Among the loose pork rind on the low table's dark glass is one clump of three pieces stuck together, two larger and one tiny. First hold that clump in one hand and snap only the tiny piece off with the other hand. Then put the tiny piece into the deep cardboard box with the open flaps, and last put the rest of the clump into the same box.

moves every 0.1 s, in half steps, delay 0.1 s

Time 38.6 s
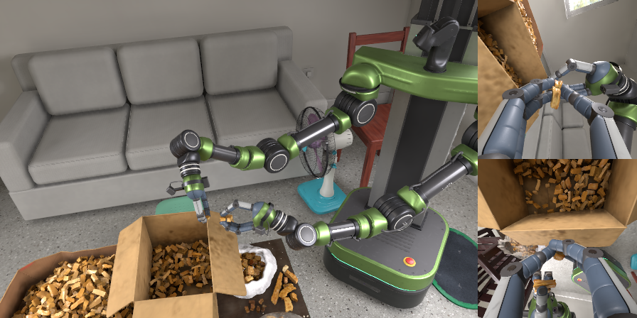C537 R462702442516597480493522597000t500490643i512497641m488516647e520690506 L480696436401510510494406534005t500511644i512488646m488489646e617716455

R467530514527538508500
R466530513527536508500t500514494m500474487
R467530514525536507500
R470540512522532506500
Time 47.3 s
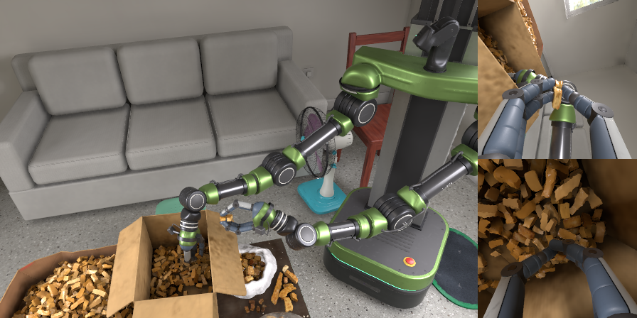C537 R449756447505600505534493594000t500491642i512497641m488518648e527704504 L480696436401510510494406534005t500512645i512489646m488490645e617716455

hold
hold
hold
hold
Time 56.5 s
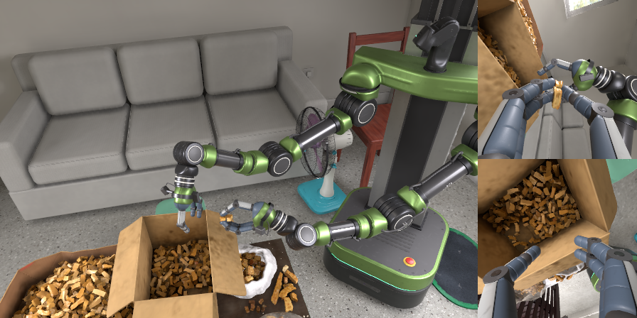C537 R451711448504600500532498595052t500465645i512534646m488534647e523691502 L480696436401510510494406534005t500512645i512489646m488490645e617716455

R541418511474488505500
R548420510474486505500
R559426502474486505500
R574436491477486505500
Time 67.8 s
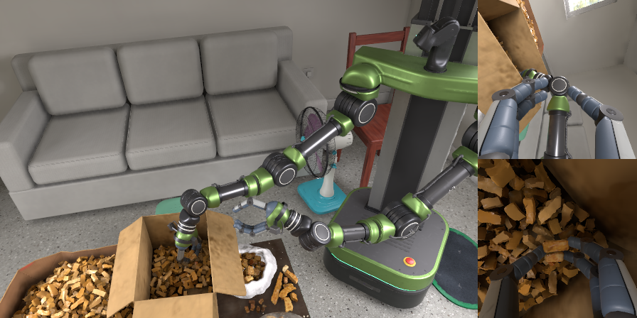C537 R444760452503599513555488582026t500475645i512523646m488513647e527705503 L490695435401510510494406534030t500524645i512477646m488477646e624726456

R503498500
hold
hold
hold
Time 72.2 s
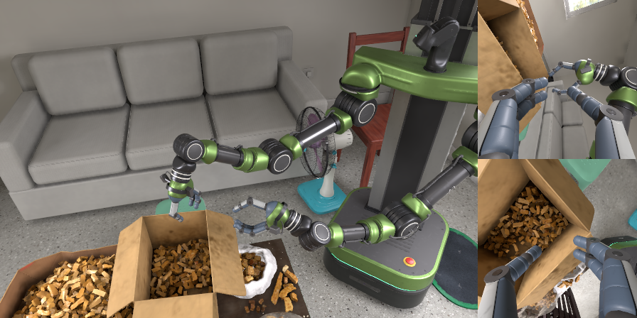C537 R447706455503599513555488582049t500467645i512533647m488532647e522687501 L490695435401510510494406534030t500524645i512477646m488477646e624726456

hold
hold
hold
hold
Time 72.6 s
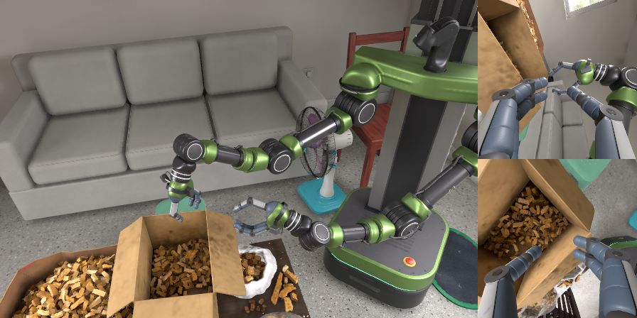C537 R447706455503599513555488582049t500467645i512533647m488532647e522687501 L490695435401510510494406534030t500524645i512477646m488477646e624726456

hold
hold
hold
hold
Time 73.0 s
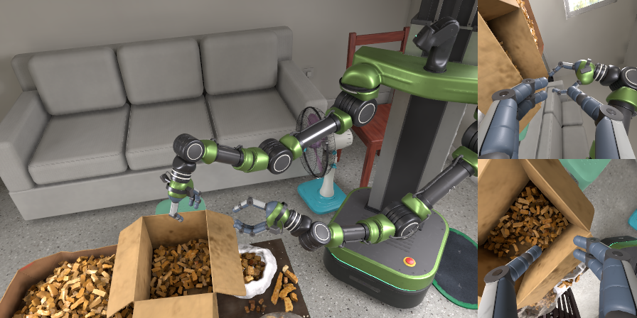C537 R447706455503599513555488582049t500467645i512533647m488532647e522687501 L490695435401510510494406534030t500524645i512477646m488477646e624726456

hold
hold
hold
hold
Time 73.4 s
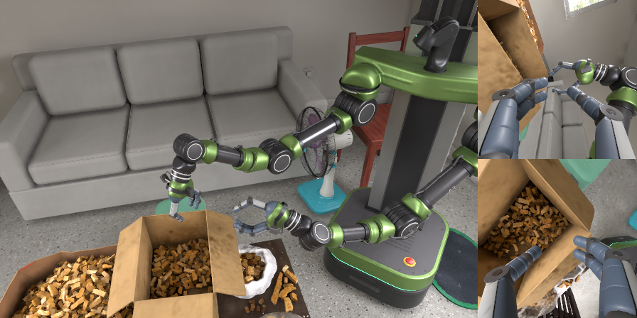C537 R447706455503599513555488582049t500467645i512533647m488532647e522687501 L490695435401510510494406534030t500524645i512477646m488477646e624726456

hold
hold
hold
hold
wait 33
done
